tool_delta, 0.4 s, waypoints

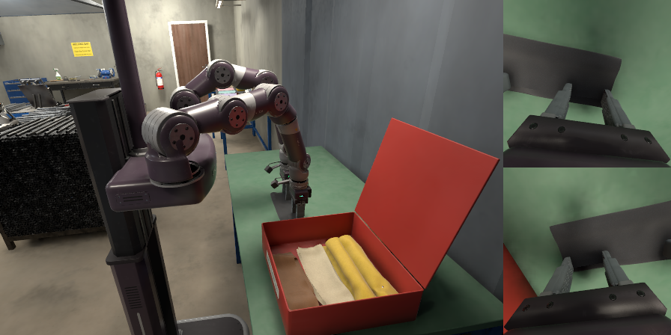R 151 609 931, -1 100 -1, -11 1 99, 56. L 131 610 1100, -1 100 0, -12 0 99, 57. Base. Camera 631, -2 40 92, 100 4 0

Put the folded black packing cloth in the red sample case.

R525478479 L525519480500500500500
